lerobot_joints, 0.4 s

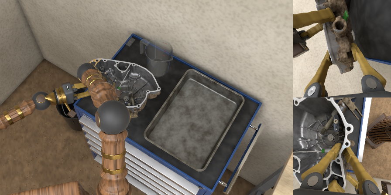R joints 148 10 11 97 -37 -64 -6, 471 -303 141, -8 -33 -94, -53 81 -24, 6. L joints 83 3 88 69 -25 -14 17, 544 -239 133, 17 -97 -16, -4 15 -99, 46. Torso joints 437. Camera -148 -283 1377, 43 -11 -89, -21 -98 2
{"right_j1.pos": 148.1, "right_j2.pos": 9.8, "right_j3.pos": 10.7, "right_j4.pos": 97.0, "right_j5.pos": -37.2, "right_j6.pos": -63.9, "right_j7.pos": -6.1, "right_grip.pos": 6, "left_j1.pos": 82.6, "left_j2.pos": 2.7, "left_j3.pos": 88.3, "left_j4.pos": 68.7, "left_j5.pos": -24.6, "left_j6.pos": -13.9, "left_j7.pos": 16.7, "left_grip.pos": 46, "t1.pos": 436.7}

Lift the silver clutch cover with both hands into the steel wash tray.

{"right_j1.pos": 150.2, "right_j2.pos": 10.4, "right_j3.pos": 10.1, "right_j4.pos": 99.8, "right_j5.pos": -38.4, "right_j6.pos": -63.0, "right_j7.pos": -5.8, "right_grip.pos": 0, "left_j1.pos": 82.1, "left_j2.pos": 2.4, "left_j3.pos": 88.8, "left_j4.pos": 70.4, "left_j5.pos": -25.0, "left_j6.pos": -11.5, "left_j7.pos": 15.9, "left_grip.pos": 37, "t1.pos": 436.7}
